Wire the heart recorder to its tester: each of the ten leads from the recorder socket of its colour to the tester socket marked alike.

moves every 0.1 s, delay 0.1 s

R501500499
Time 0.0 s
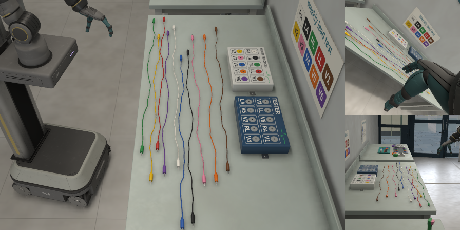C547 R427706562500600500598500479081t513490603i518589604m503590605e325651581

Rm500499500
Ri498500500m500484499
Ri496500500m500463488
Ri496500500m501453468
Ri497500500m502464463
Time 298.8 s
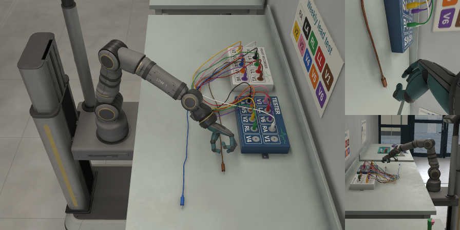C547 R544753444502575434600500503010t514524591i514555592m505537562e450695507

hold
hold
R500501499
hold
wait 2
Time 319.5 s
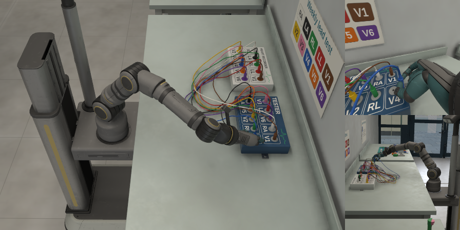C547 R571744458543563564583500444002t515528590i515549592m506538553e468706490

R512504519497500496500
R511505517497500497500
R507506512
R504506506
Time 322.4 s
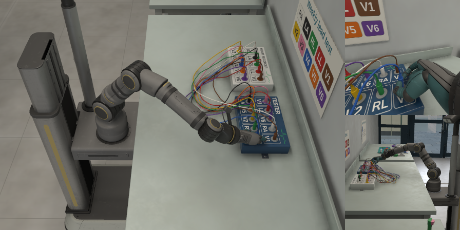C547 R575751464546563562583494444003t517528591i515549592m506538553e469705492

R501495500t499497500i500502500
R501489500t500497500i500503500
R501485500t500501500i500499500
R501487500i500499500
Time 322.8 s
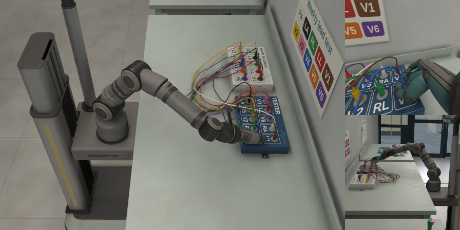C547 R575748464546563562583494444006t517525591i515551592m506538553e469705493

Rt499503500m500499504
Rm500500505
R500500500t498502500m500500505
Rm500500505
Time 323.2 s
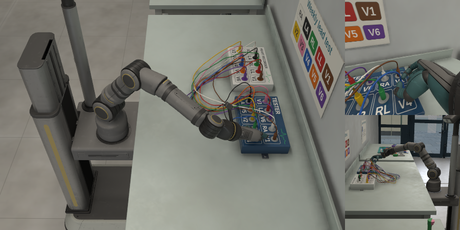C547 R576747464546563562583494444003t515528591i515550592m506537558e469705493

Rm500499503
Rm500499503
hold
R500501499t500502499i500498499
R500502500t500508496i501492496m500500499
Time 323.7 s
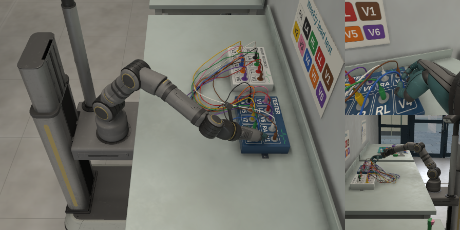C547 R576747464546563562583494444001t515529591i515549591m506536562e469705493

R501504500t502515491i503486492m500500497
R501505500t502516490i503486491
R501507500t502515491i503487492m500500497
R501510501m500500497
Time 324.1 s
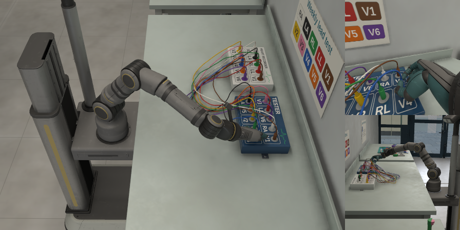C547 R576747464547563562583494444000t516531590i516547590m506536559e469705493

R501511501t500514492i502488493
R501512501t499511494i502489494m500500497
R501513501t499510495i501490495
Ri501490495m500500497
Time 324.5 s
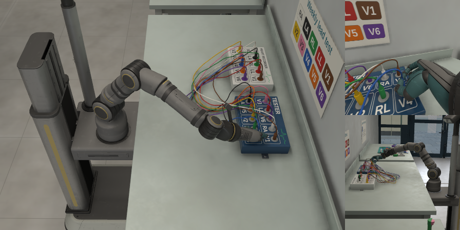C547 R576748465547563562583493444000t518533588i518546590m506536555e469705493

Rt499509496
Rt498508497i498492496m500501498
R501508499
Rt499507497m500501499
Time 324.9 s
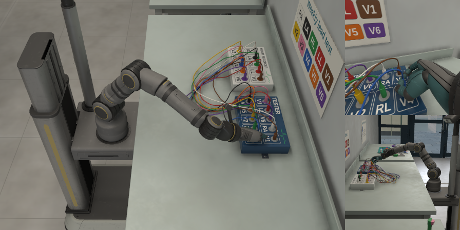C547 R576749465547563562583493444000t517533589i516546589m506537553e469705493

Ri501493498
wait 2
R501504499t499506497i501494498
R501500499t499503499i501497499m500500502
R501499500t498496501i499504501m500499506
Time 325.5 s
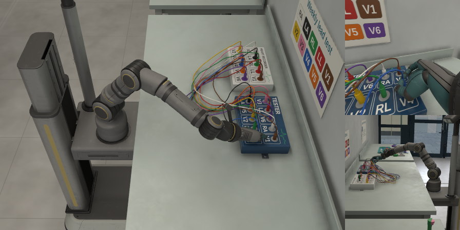C547 R576749465547563562583493444000t516533589i516546589m506537552e469705493

R500498499t498491502i498509502m500498507
R496492494t498491502i498510502m500499507
R491485487t499493501i499507501m499500505
R484476479i500502500
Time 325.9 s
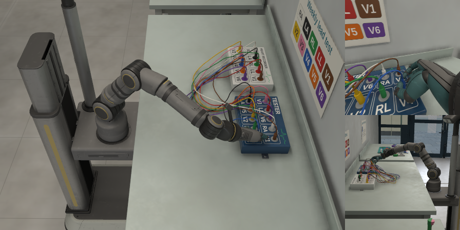C547 R575747464546563562583494444008t515525591i515554591m506536560e469705493

R478470474t500497500i500502500
R470464472t499493500i499507500
R462462474t499492501i499508500
R454461477t499494500
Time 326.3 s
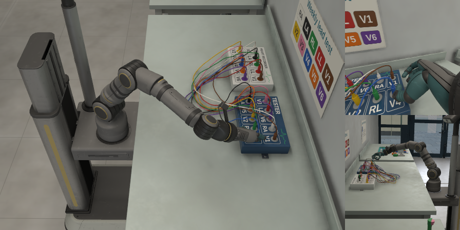C547 R566736455546563562583494444018t514518591i514561592m505536562e465703492

R448461481
R445462482
R447465484
R458472488
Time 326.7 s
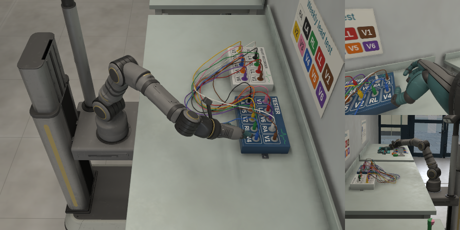C547 R552726450547563562583494444022t514515591i514564591m505536562e456698494

R470480492
R482488495
R490493497
R495496498
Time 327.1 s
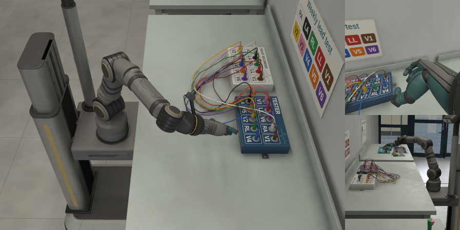C547 R542719447546563562583494444022t513515591i514564591m505536562e452697495

hold
hold
hold
hold
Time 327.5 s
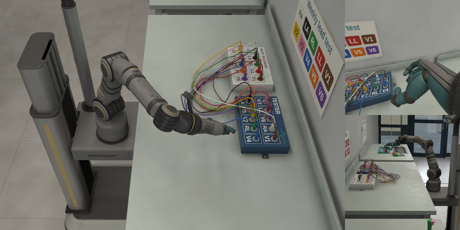C547 R541718446546563562583494444022t513515591i514564591m505536562e452697495

hold
hold
hold
hold
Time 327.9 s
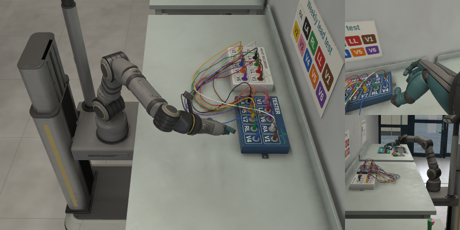C547 R541718447546563562583494444022t513515591i514564591m505536562e452697495

hold
hold
hold
hold
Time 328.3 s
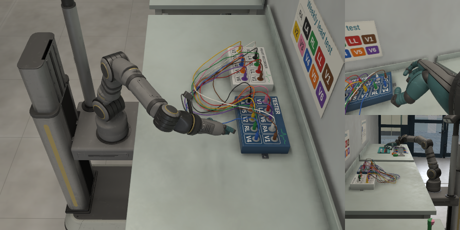C547 R541718447546563562583494444022t513515591i514564591m505536562e452697495

done
